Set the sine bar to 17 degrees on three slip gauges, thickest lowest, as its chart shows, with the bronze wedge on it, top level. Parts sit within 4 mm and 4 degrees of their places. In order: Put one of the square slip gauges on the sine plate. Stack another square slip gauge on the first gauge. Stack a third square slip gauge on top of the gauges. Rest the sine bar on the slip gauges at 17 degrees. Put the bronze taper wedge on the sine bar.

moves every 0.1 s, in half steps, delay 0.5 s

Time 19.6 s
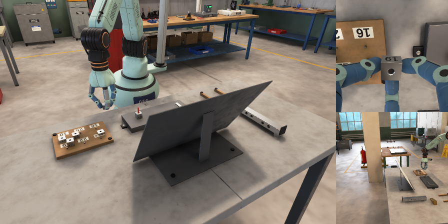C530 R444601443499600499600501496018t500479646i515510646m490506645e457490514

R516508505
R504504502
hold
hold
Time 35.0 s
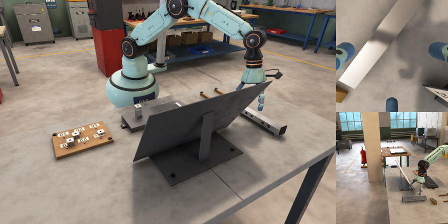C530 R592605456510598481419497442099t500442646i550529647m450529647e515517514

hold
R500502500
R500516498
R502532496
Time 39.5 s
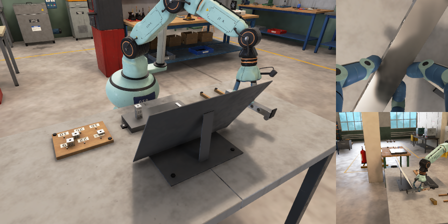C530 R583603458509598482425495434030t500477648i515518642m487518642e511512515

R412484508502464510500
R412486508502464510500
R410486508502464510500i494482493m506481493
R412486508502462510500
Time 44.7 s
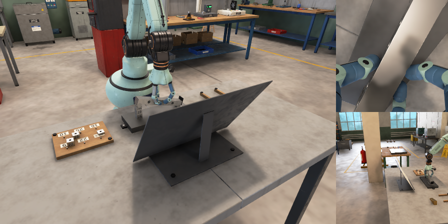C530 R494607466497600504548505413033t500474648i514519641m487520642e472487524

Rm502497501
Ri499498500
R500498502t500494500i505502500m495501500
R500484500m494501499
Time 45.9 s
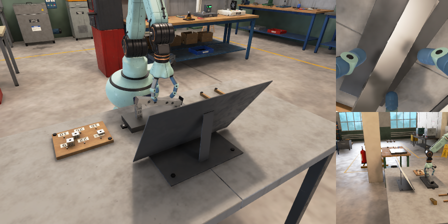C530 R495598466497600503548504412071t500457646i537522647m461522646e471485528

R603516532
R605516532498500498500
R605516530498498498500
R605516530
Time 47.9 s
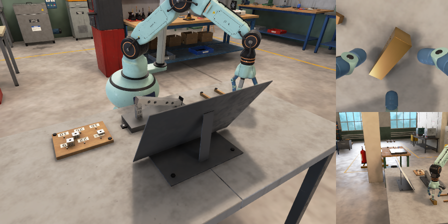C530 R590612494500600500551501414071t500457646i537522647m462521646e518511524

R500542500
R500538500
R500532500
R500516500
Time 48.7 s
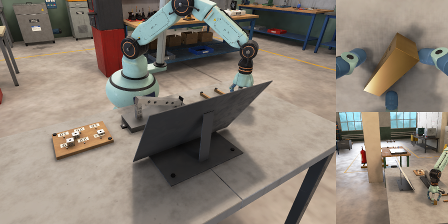C530 R589623494500600500551500414071t500457646i537522647m462521646e520515523

Rt500512500i490494500m510495500
Rt500511500i499500500m510494500
Rt500511500i502501500m510494500
Rt500511500m510493500
Rt500502499i496497499m503497498
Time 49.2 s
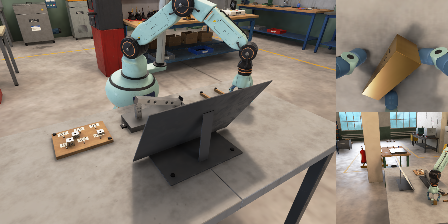C530 R589624494500600500551500414066t500459646i535520647m464520646e521516523

R500502500t500508496i486491496m510491494
R500502500t500514492i479487491m517486489
Rt500517491i481488491m518485489
Rt500519491i488488494m514484491
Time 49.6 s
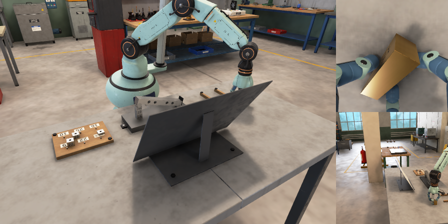C530 R589624494500600500551500414043t500475647i529517647m476515647e521516523

Ri496489497m508484494
Rt500518493i498489499m506484495
Ri498488498m505482495
hold
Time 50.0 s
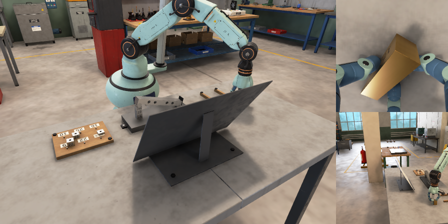C530 R589624494500600500551500414032t500476646i520515645m483514645e521516523

R500492500t500520492i499487497m504481494
R500476500
R498450500t500521491i501489498m503482494
R494426500
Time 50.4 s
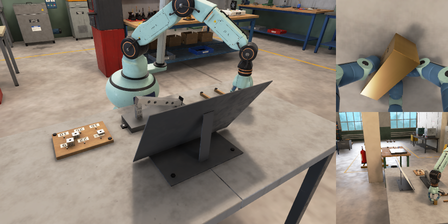C530 R589624494500600500551500414026t500475646i515514643m487513643e521516523

R478414497500500502500t500522490i502489498m501482494
R456416490498500504500
R433436483498500506500t500523489i503488498
R417462479496502508500
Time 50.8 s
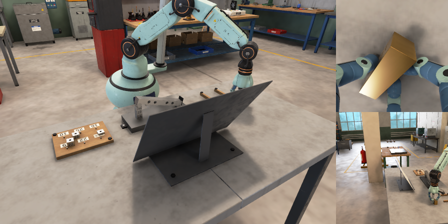C530 R589623494500600500551500414026t500473648i515511643m487511644e520515523

R407480478496502510500i503488498m501484495
R403488478497500512500t500522491i488492493m512490492
R401490476497500512500
R401490476496500510500
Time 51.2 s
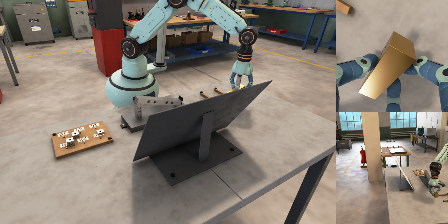C530 R584606493499600499551499414026t500473648i516511644m487510644e513506525

R403492478494500510500i494490495m507487493
R403492478495502512500
R403492476497502512500i497489496m504486495
R405492476496500510500
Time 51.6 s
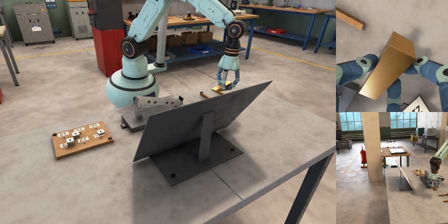C530 R564601488493600496551500414026t500473647i516511644m488511644e501497527

R405490478496500510500
R403490478495500512500
R411496480494500510500i498488496m503485495
R423502481496502508500
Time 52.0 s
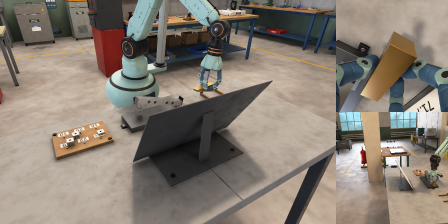C530 R543599482485599492550501413022t500474647i511512642m492512642e491491528

R443510486498502508500
R470520493
R488520497t500521490m502485495
Ri499489497
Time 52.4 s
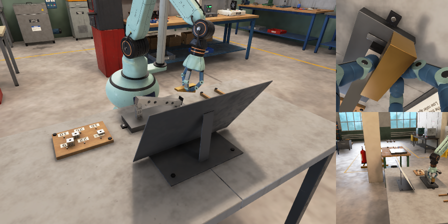C530 R521598477478597489550502413022t500474647i511512642m492512642e482486531

hold
Rm501485495
hold
R500500498i500488497
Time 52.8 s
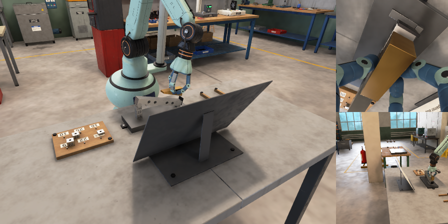C530 R509601474474596488549502413022t500473647i511511642m492512642e479486531

R500504498502500498500m500484496
R500506496504502496500
R498506496504504496500
R498506496504504496500t500522490i501489498m500484496
R500506498504502496500
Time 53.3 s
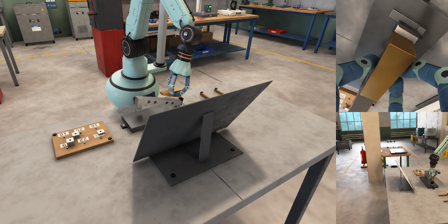C530 R508602474474596488549502413022t500473647i511511642m492511642e479486530

R502506498
R506504502502500498500
R508502506i502488498m499484496
R508500506
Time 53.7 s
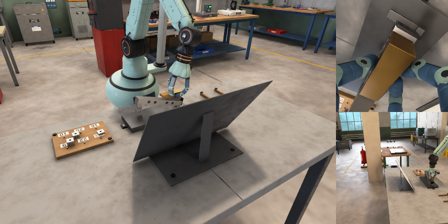C530 R508604473476597490548503412022t500473647i511511642m491511642e479486529

R508500506
R500496500
R498496500
hold
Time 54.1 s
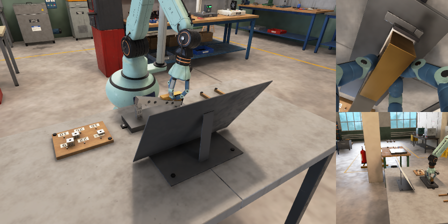C530 R508606473478597492547504412022t500473647i512511642m491511642e480487527

hold
hold
Rt500523490i503487498m499485497
hold
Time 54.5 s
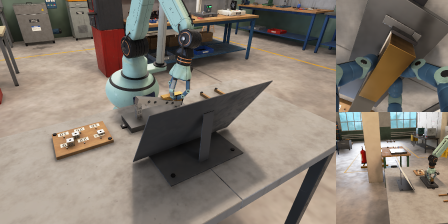C530 R509606473478597493547504412023t500472647i512510643m491511642e480487527

R502500502
R504500502500502502500
R504500502
R502504502500500500500t500513495i500495499m500492498
R502504502t500501500i500499500m500499500
Rt500498500i502501500m498501500
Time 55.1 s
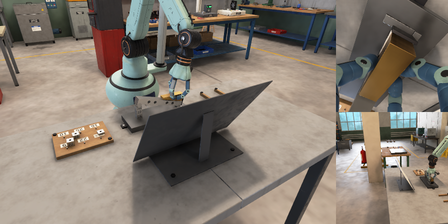C530 R509606473478597492547504412023t500472647i512510643m491511643e480487527

Rt500496500i504502501m496502501
Rt500492499i511505502m487505502
Rt500491499i516506503m480507503
Rt500496499i514505503m484505502
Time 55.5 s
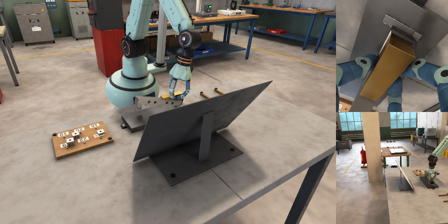C530 R509606473478597492547504412023t500472647i512510642m491511643e481487527

hold
Rt500502500i504501501m496500501
Rm498500501
R502494500t500494500i508504500m493503500
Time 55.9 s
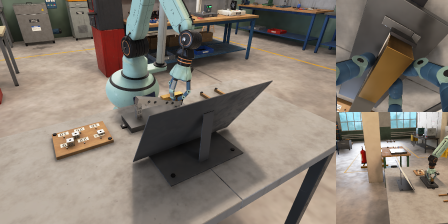C530 R509607474478597492547504412033t500467648i516513643m486514644e481488527

R504480502m494503500
R508464504t500491500i509505500m492505500
R512450505t500483500i516509500m484509500
R516436511t500473500i524514500m476514500
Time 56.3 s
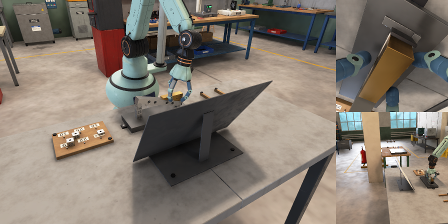C530 R509607474478597492547504412055t500463647i530518646m470518646e481488527

R521426523t500466500i530517500m470517500
R523424535t500479500
R524430543
R522444541t500495499
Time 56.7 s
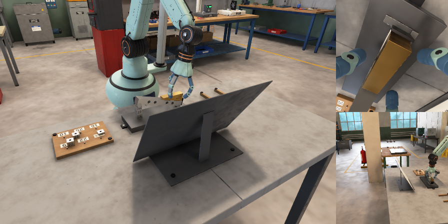C530 R511601474478597492547504412073t500455647i538522646m462522647e480486529

R515462529t500496499
R509478516t500499499
R502490506t500501500
hold
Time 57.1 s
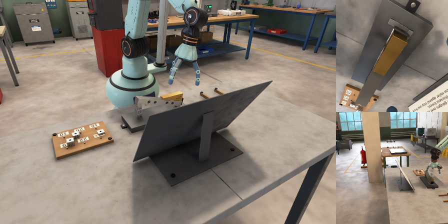C530 R515585480478597492547503412142t500420647i570540647m430540647e475483537

hold
hold
hold
hold
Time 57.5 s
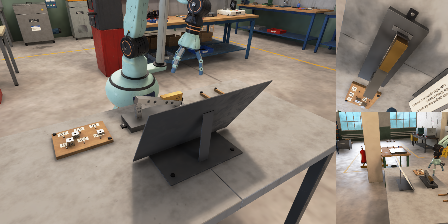C530 R518578486478597492547504412142t500418646i571541647m429541647e471481541

hold
hold
hold
hold
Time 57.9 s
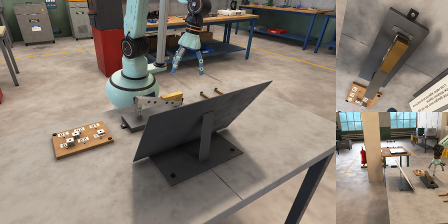C530 R518578486478597492547504412142t500418647i571541647m429541647e471481541

hold
hold
hold
hold
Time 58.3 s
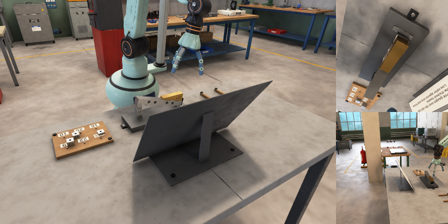C530 R518578486478597492547504412142t500418647i571541647m429541647e471481541

done
